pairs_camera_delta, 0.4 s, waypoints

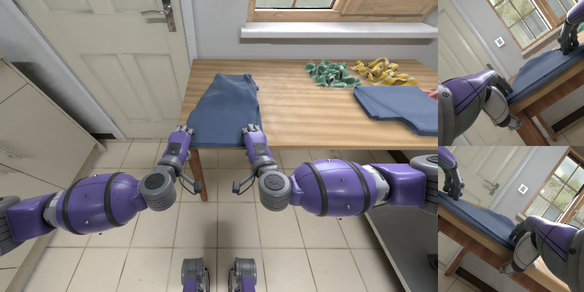R 95 -9 520, -4 -4 100, -7 -100 -4, 62, tips 14 8 125, 21 85 126, 4 85 125, -13 85 122. L -103 -8 520, 6 -3 100, -6 100 3, 62, tips 15 -8 125, 21 -85 126, 4 -85 126, -13 -86 121. Base. Head 0 54. Camera 1215, 0 -58 -81

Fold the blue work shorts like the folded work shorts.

R: position x=+0 y=+3 z=+4 grip=+1 thumb thumb_x=+0 thumb_y=+0 thumb_z=+0 index index_x=+0 index_y=+0 index_z=+0 ring ring_x=+0 ring_y=+0 ring_z=+0 | L: position x=+0 y=+3 z=+5 grip=-1 thumb thumb_x=+0 thumb_y=+0 thumb_z=+0 index index_x=+0 index_y=+0 index_z=+0 middle middle_x=+0 middle_y=+0 middle_z=+0 ring ring_x=+0 ring_y=+0 ring_z=+0
